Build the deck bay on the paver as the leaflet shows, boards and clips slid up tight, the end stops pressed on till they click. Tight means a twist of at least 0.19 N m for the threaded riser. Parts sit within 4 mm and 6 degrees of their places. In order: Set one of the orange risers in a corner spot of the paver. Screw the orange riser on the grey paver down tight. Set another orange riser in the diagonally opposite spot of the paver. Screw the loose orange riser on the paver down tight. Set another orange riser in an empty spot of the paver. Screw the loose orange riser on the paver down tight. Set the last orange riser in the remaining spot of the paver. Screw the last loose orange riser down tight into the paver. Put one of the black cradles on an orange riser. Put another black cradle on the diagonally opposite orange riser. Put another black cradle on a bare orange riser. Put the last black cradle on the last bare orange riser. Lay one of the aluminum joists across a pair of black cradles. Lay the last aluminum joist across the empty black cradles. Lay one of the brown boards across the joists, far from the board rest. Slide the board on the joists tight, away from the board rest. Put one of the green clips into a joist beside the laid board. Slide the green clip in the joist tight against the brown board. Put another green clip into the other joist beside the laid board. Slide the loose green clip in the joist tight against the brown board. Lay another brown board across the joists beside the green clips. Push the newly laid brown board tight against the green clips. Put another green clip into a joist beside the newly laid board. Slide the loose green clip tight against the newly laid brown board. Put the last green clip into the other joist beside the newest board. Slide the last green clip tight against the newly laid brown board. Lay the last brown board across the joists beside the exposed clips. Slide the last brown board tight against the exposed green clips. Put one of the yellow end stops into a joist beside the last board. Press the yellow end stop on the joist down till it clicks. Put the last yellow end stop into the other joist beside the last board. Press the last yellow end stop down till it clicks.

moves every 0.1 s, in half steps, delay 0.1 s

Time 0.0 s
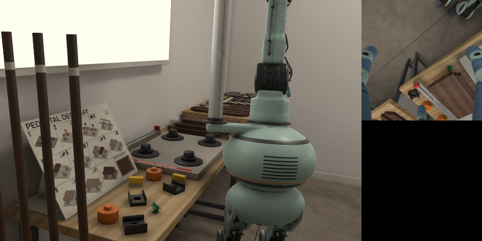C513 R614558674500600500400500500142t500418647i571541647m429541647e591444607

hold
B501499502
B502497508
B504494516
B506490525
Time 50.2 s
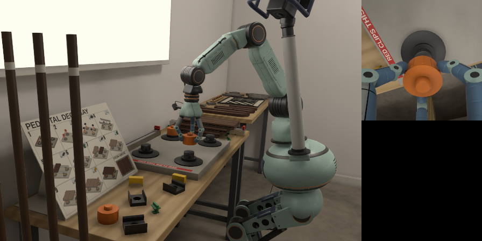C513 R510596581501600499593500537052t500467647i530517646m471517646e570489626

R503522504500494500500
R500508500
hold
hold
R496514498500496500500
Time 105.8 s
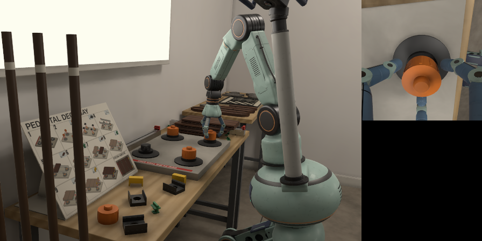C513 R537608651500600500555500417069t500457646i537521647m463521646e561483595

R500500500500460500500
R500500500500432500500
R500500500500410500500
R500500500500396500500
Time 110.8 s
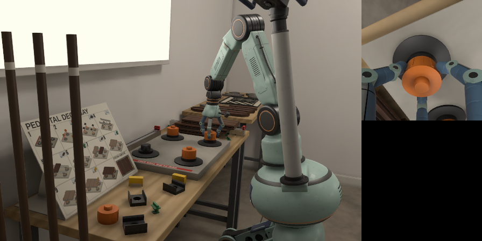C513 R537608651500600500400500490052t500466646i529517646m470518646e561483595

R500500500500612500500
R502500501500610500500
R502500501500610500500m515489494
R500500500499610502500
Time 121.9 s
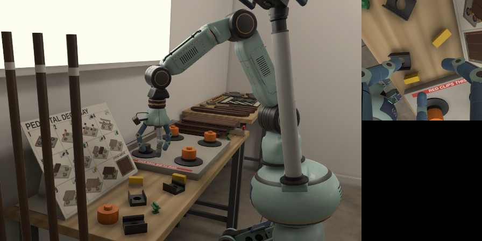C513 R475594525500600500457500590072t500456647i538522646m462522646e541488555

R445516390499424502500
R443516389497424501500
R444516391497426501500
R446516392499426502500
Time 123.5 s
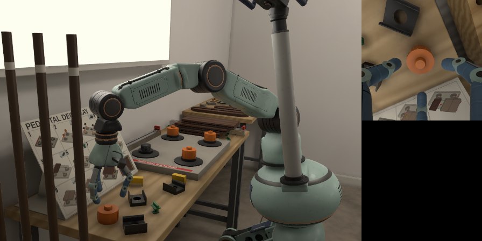C513 R449608471500600500401500485072t500456647i538522646m462522646e517527522

R508540497
R505546498
R503544499
R501542498
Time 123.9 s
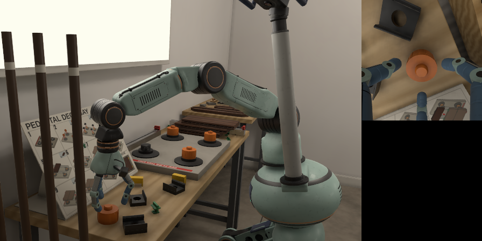C513 R450616471500600500401500485072t500456647i538522646m462522646e517529521

R500538500
R502524501
hold
hold
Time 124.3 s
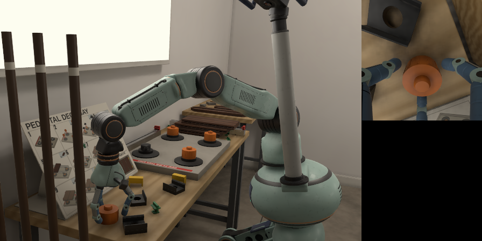C513 R450623471500600500401500485072t500456647i538522646m462522646e516531521

hold
Rt500505500i496498500m504497500
hold
Rt500505500
Rt500505500i496498500m504498500
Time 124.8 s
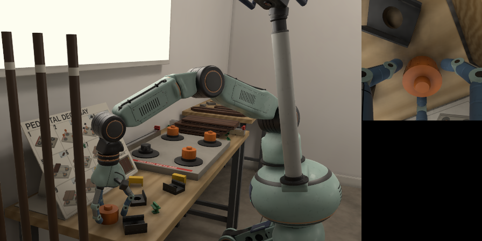C513 R450622471500600500401500485065t500460647i535520646m465520646e516531521

Rt500505500i496498500m504498500
Rt500505500
Rt500505500i496498500m504498500
Rt500501500i496498500m504498500
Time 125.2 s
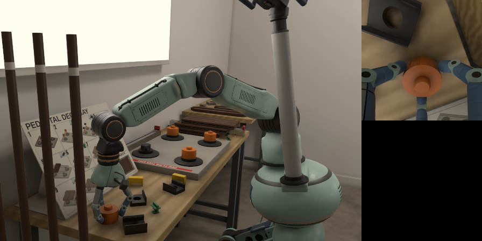C513 R450622471500600500401500485055t500466647i531518646m469518647e516531521

Rt500502500i498498500m502498500
Rt500507498i491495498m509495498
Rt500513496i485492495m515491495
Rt500514495i484491494m517490494
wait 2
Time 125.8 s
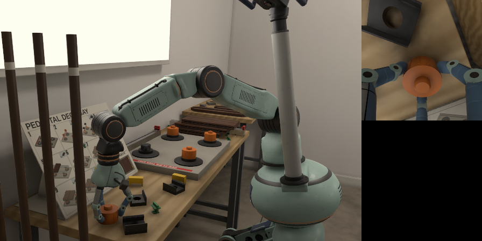C513 R450622471500600500401500485052t500467646i529517646m470518646e516531521

R499474502
R499444502
R501416512500494500500
R504404527500484500500
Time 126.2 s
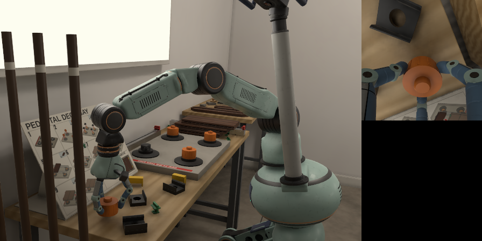C513 R450612472500600500401500483052t500467646i529517646m470518646e518526522

R506406553500470500500
R509424577500458500500
R509450598501446498500
R512474610501438498500
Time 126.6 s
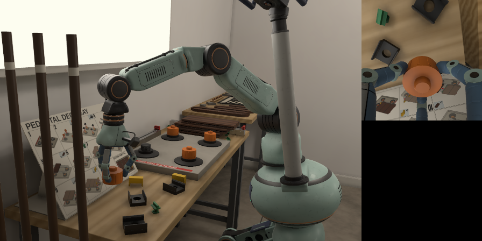C513 R452595488500600500411500454052t500467646i529517646m470518646e522510534

R513488617502436501500
R513494617502436501500
R512498619501432498500
R513498617501432498500
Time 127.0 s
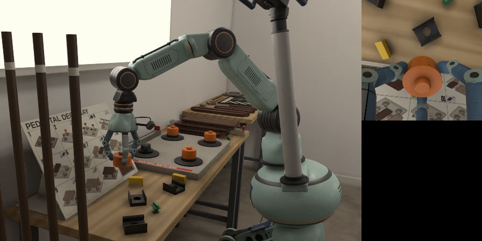C513 R454594514500600499444500417052t500467646i529517646m470518646e528499549

R512498615502434501500
R513496617502434501500
R513498617502434501500
R512498615502434501500
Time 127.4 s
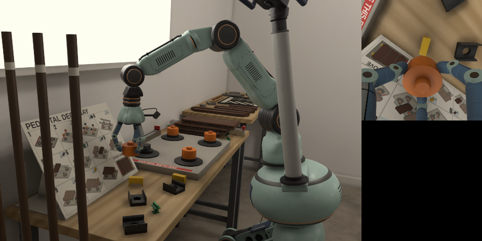C513 R457593540500600499490499400052t500467646i529517646m470518646e533493560

R512496619503432499500
R512496619503432499500
R513498617502434501500
R513498617502434501500
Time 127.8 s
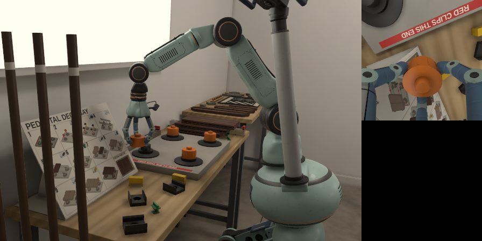C513 R459592566500600500540500408052t500467646i529517646m470518646e537490569

R513498617502434501500
R512500610503436499500
R510502593503446499500
R506506574502458501500
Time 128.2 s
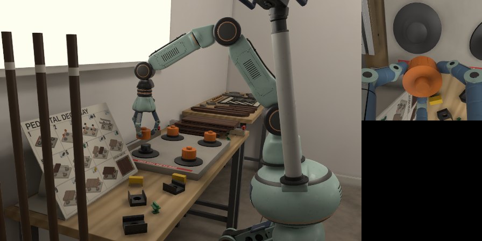C513 R462592589500600500576500435052t500467646i529517646m470518646e538490577

R506512557502466501500
R504516543502474501500
R502524526500484500500
R501530512501494498500
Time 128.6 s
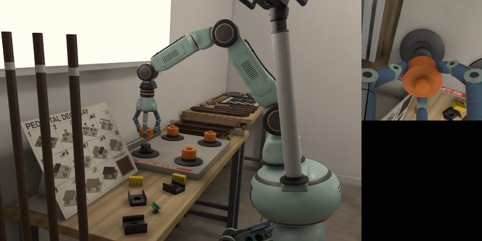C513 R463596599500600500588500452052t500467646i529517646m470518646e537491580

R499520502
R500506500502500501500
hold
hold
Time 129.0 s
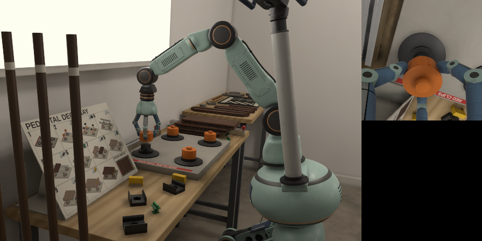C513 R463599600500600501588500453052t500467646i529517646m470518646e536492581

R500514500498498499500
R499530502
R499534502498498499500
R500528500500502500500
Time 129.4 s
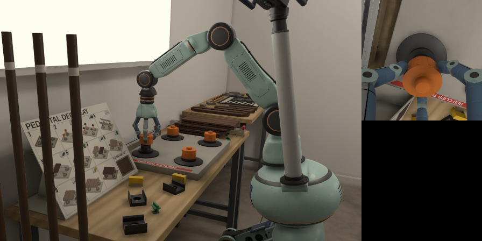C513 R463604600501600500589499454052t500467646i529517646m470518646e534494581

R500520500500514500500
R500510500500532500500
R502504501500562500500
R503504499500590500500
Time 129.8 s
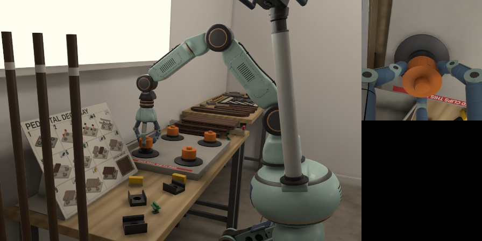C513 R463606600500600500574499433052t500467646i529517646m470517646e533495582

R501504498500606500500
R501504498500612500500
R501504498500614500500
R501504498500614500500m516489493
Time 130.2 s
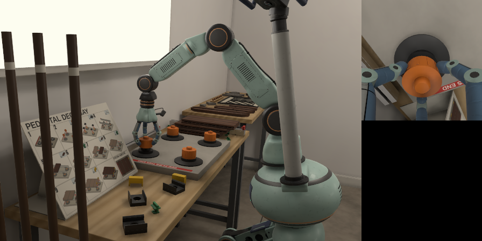C513 R463606600500600500501500400052t500466646i529517646m470517646e533495581

R501504498498614499500
R500504500498614499500
R500504500500614500500
R500504500500614500500
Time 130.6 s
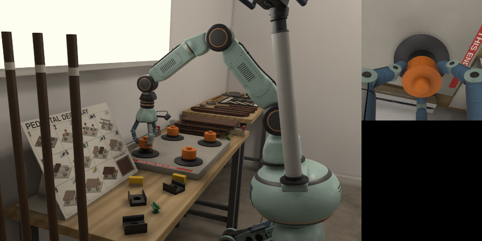C513 R463607600500600500425500434052t500466646i529517646m470517646e533495581

R500504500498612499500
R500504500498614499500
R500504500500616500500
R500504500500614500500
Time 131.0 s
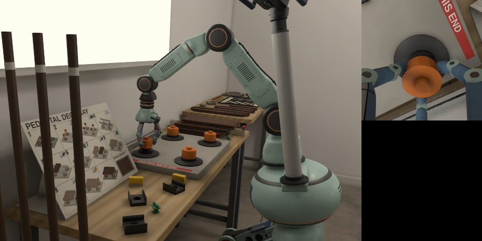C513 R463607600500600500401500514052t500466646i529517646m470517646e533495582

R502504501500614500500
R502504501500614500500
R500504500498614499500m515489494
R500504500498614499500
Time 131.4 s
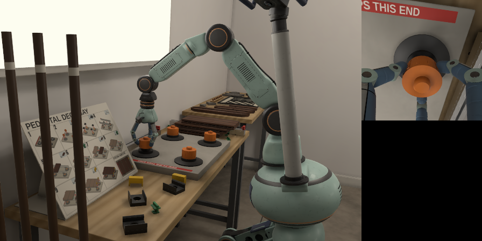C513 R463607600500600500445500583052t500466646i530517646m471517646e533495582

R500504500500616500500
R502504501500612500500
R502504501500612500500
R500504500498614499500
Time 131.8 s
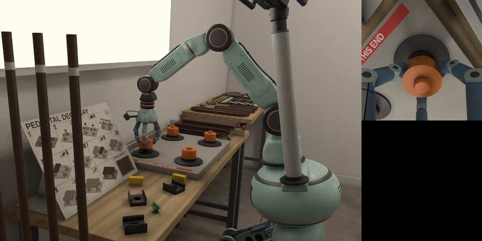C513 R463607600500600500527500596052t500466646i530516646m471517646e533495582

R500504500498614499500
R502504501500612500500
R502504501501612498500
R500504500498608499500
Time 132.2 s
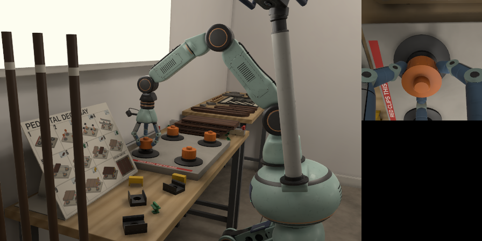C513 R463607600500600500590500543052t500466646i530516645m470516646e533495581

R500504500498586499500
R502504501500562500500
R500504500500534500500
hold
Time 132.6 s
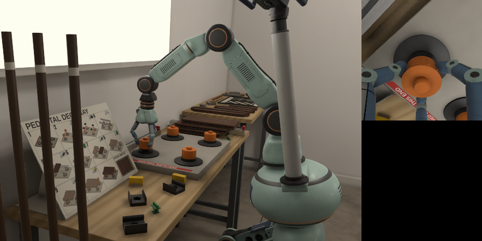C513 R463607600499600500600501497052t500466646i529516645m470516646e533495582

hold
Rt500510497i489494497m511492496
Rt500503499i496498499m504497499
Rt500499500i501500500m499500500
Rt500497500i503502500m498501500
Rt500495500i504502500m496502500
Rt500493500i506504500m494504500
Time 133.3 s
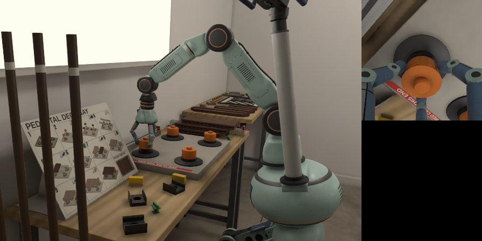C513 R463608600500600500600500496057t500463646i532518645m468518646e532495582

Ri505503501m495503501
Ri503502501m497502501
R500500500500496500500i501501501
R500500500500474500500
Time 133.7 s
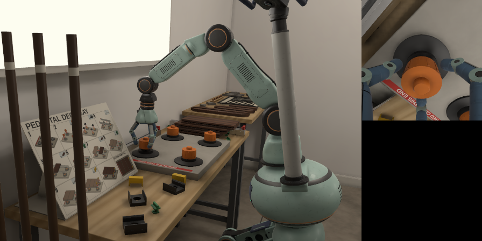C513 R463608600500600500600500497069t500457646i537521646m463521647e532495582

R500500500500448500500
R500498500500420500500
R500498500500400500500
R500500500500392500500
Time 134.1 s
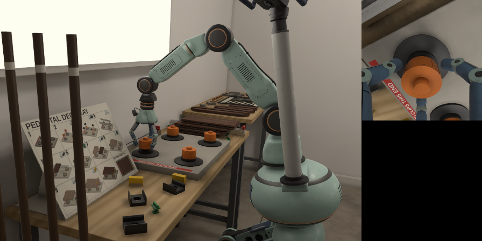C513 R463608600500600500591500542069t500457646i537521647m463521647e532495582

R500500500502388501500
R500500500502388501500
R500500500500392500500
R500500500500390500500
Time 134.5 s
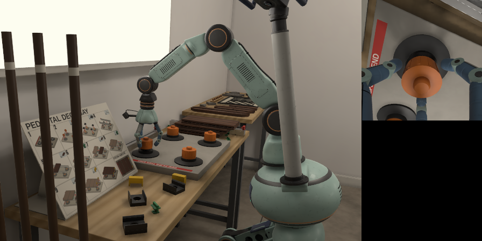C513 R463608600500600500529500596069t500457646i537521647m463521647e532495582

R500500500500390500500
R500498500500388500500
R500500500500388500500
R500500500500390500500
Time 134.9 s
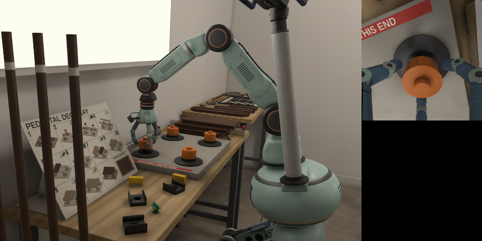C513 R463608600500600500449500586069t500457646i537521647m463521647e532495582

R500500500500390500500
R500500500500388500500
R500500500502390501500
R500500500502390501500
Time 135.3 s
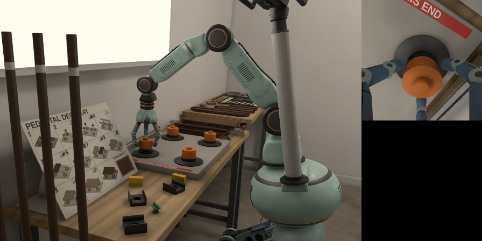C513 R463608600500600500402500519069t500457646i537521647m463521647e532495582

R500498500500390500500
R500498500500390500500
R500500500500388500500
R500500500500388500500
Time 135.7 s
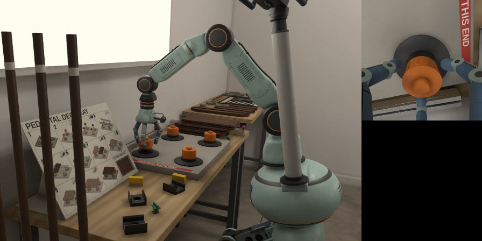C513 R463607600500600500420500440069t500457646i537521647m463521647e533495582

R500500500500390500500
R500500500502388501500
R500500500502392501500
R500498500500390500500
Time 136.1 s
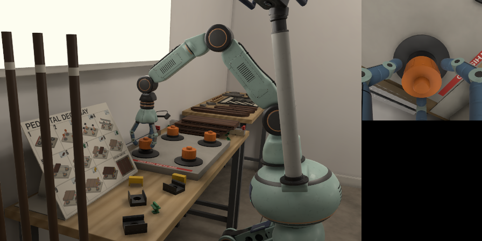C513 R463607600500600500492500400069t500457646i537521647m463521647e533495582

R500500500500392500500
R500500500500392500500
R500500500500398500500
R500500500502418501500
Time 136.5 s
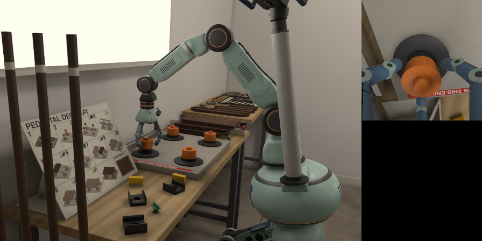C513 R463607600500600500567500426069t500457646i537521647m463521647e532495582

R500500500502442501500t500504501i496498500m505498500
R500498500500470500500
Rt500505500i496498500m505498500
Rt500505500i496498500m505497500
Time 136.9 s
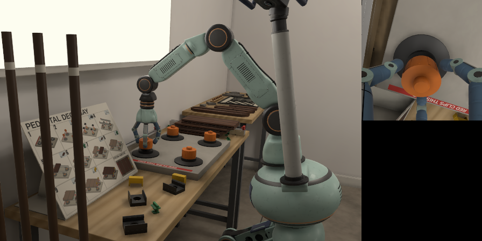C513 R463607600500600500589500455062t500461647i534519647m467519647e533495582

Rt500506500i496497500m505497500
Rt500505500i496497500m505497500
Rt500500499i496497500m500500499
Rt500503499i497498499m504498499
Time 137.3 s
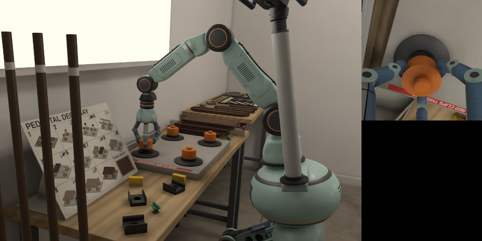C513 R463607600500600500589500454054t500464647i530517647m469518647e533495582

Rt500509498i491495497m511494497
Rt500514496i485492494m517490494
R500500500500504500500t500515495i483491493m518489493
R500500500500526500500i484491494
R500500500500554500500t500514496i484491494
R500500500500580500500
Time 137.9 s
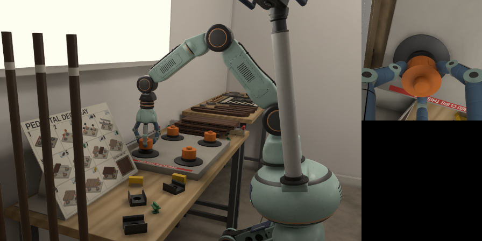C513 R463607600500600500582500442052t500466646i529516646m471518646e533495582

R500500500500598500500m517488493
R500500500500606500500
R500500500498608499500
R500500500498612499500
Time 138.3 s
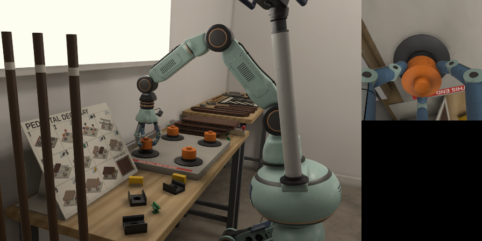C513 R463607600500600500521500402052t500466646i529516646m471518646e532495582

R502500501500612500500
R502500501500610500500
R500500500500610500500
R500500500498612499500
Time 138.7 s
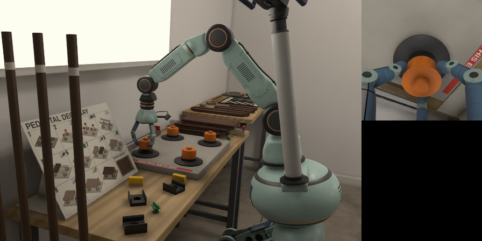C513 R463608600500600500441500419052t500466646i529517646m471518646e533495581

R502500501498608499500
R502500501500610500500
R502500501500610500500i483491494m516487494
R502500501498610499500
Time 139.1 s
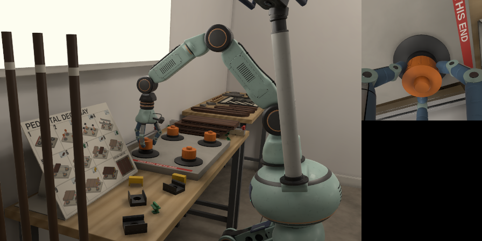C513 R463608600500600500401500490052t500466646i529517646m471518646e532495582

R502500501498608499500
R502500501500610500500
R502500501500612500500
R502500501500612500500
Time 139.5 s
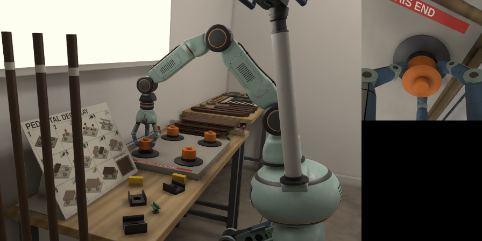C513 R463608600500600500425500567052t500466646i529517646m471518646e532495582

R502500501500610500500
R502500501500608500500
R503500499500610500500
R503500499500612500500
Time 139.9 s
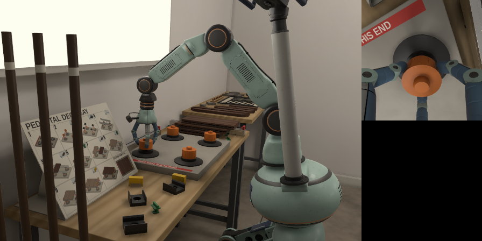C513 R463608600500600500499500600052t500466646i529516646m471518646e532495582

R502500501500612500500
R502500501500610500500
R501500498500610500500
R501500498500610500500
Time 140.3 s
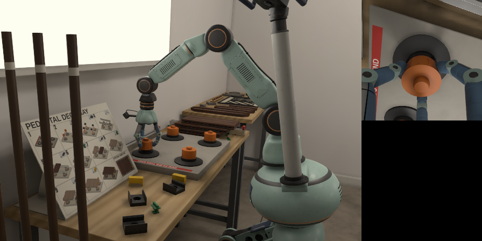C513 R463608600500600500574500567052t500466647i529516646m471517646e532495582

R501500498500602500500i483492494m515487494
R500500500500582500500
R500500500500558500500
R501500498500530500500
